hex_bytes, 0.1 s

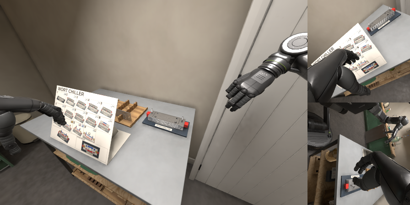R 303 217 328, -20 94 29, -83 -1 -55, 15, tips 15 32 124, 24 62 125, 6 61 125, -10 40 66, -21 39 60. L -312 218 197, 0 100 1, -36 1 -93, 88, tips 15 5 124, 21 -98 125, 4 -99 126, -12 -99 122, -28 -99 105. Base. Head 1 18. Camera 479, 0 52 85, 100 1 0

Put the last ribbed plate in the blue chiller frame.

7F7809800800800800D8B8008008008008008008008008008008008008008008007F38028058008008001348008008008008008008008008008008008008008008008628BE89F800800
